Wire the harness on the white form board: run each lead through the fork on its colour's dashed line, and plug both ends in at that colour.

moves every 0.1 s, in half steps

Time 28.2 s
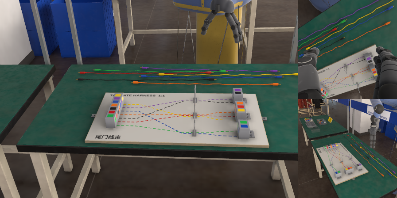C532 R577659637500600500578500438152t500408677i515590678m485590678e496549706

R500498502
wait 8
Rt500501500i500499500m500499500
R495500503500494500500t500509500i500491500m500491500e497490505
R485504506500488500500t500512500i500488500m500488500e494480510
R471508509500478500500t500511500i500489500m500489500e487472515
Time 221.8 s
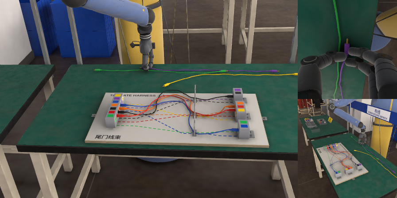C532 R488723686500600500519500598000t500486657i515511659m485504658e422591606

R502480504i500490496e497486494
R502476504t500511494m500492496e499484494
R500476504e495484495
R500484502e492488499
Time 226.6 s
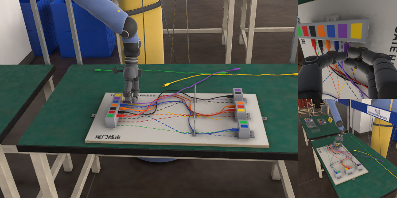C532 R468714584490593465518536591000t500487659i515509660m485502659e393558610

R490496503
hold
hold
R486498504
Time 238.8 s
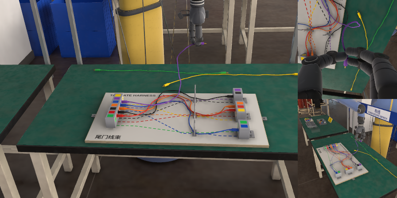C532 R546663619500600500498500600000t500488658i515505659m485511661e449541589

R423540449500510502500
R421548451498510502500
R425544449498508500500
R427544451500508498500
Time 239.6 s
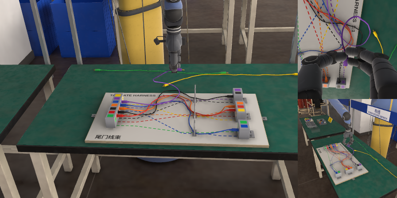C532 R521684598500600500510500600000t500488658i515504658m485510661e425550595

R577548488
R588542493
R586532493
R580524494
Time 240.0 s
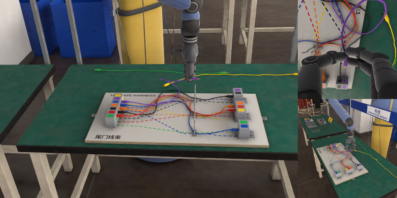C532 R539694595499600500510500599000t500488658i515504658m485510661e444557591

R574516495
R558508495
R536504497
R516502502
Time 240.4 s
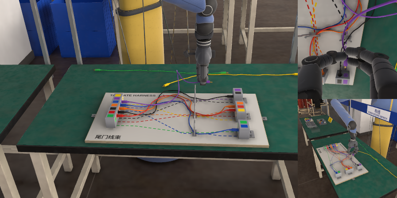C532 R551697593499600500510500599000t500488658i515504658m485510661e457560591

R504498503
hold
hold
R503506506499500492500
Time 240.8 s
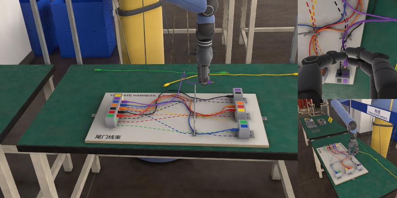C532 R552698593500600500510500599000t500488659i515504658m485510661e457560591

R503518510498500484500e464512504
R501530508497500476500
R503538506496500470500
R503542506496500468500
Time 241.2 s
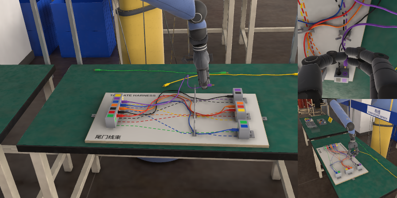C532 R553704594515599498510500600000t500488659i515504658m485511661e446565592

R505538505497500472500
R507526507496502482500
R515514510495500493500
R525506505488500503500
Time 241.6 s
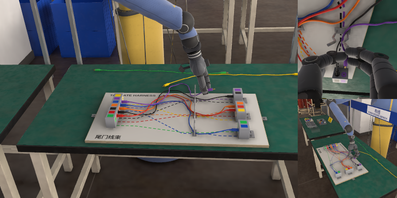C532 R556711595528596495510502599000t500488659i515504658m485511661e439570595

R534502498482500514500
R541498493476500519500
R541496491472500522500e614500492
R539498493473502524500
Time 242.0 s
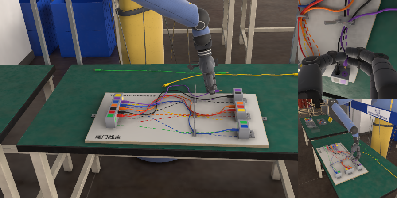C532 R563712593516597480509519598000t500488659i515504658m485510661e458571593

R536502496472502522500
R526506499478500519500
R518504502484500514500
hold
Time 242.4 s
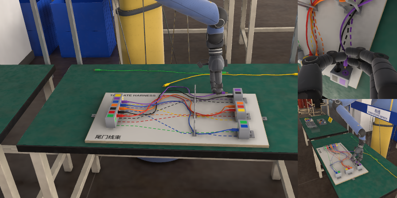C532 R569713591503594465506535594000t500488659i515503658m485510661e478573594

R502496504496500502500
R500496502498500502500
hold
hold
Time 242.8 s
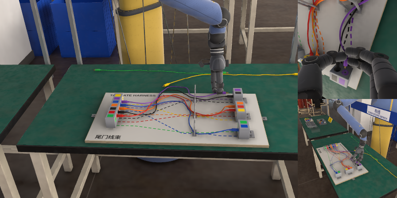C532 R569713592502593464505536593000t500488659i515503658m485510661e480573594

R514498502t500518488i500489494m500481490
R527498505498500502500t500519487i500488493m500481489
R525498505
R518498502t500520486m500481489
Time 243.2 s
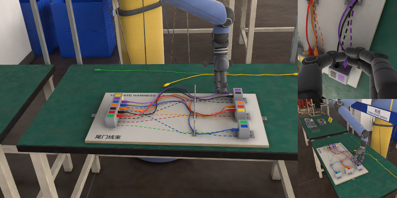C532 R573713592501593463505537593000t500488659i515503658m485510661e485574595

R518496500
R518494502
R512494502
hold
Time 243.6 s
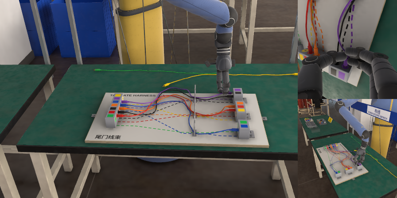C532 R576713591500593463505537593000t500488659i515503658m485510661e487575595

hold
R515492504
R523488505
R531486506
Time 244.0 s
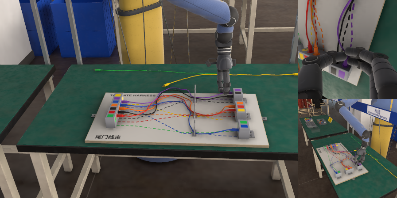C532 R577713591500593463505537593000t500488659i515503658m485510661e488575596

R535484506
R533484508i500488492m500480488
R531484506500500498500t500520485i500487492m500479488
R531484506t500519486i500489493m500481489
